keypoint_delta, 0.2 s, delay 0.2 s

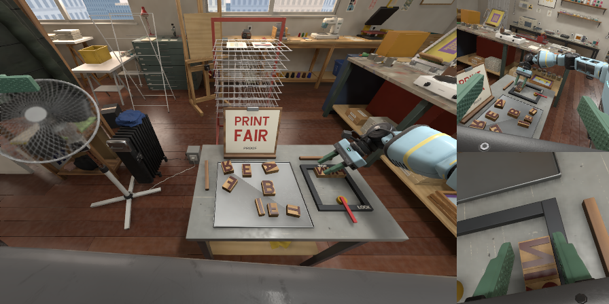R 399 492 406, -62 78 1, 1 0 100, 46. L -277 87 168, 95 7 30, 30 1 -95, 110. Base. Camera 543, 0 71 71, 100 0 0

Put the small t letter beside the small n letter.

R477474463487502526526502545 L500500500 B500500500
